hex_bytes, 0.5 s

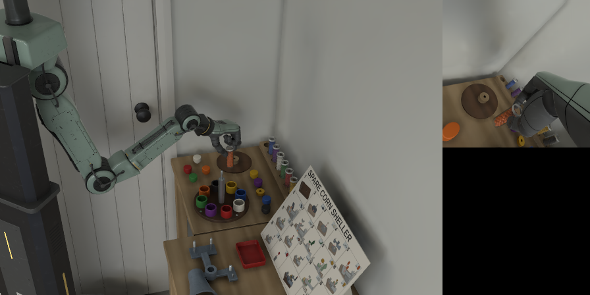R 42 1281 1741, 25 97 3, 76 -22 61, 11, tips 19 36 148, 21 77 150, 8 54 76, -14 51 68. Base. Camera 1415, 1 59 81, 100 -1 0

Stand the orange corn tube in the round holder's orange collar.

6C92AB7208307A9940FFF800800800800800800800800800800800800800800800
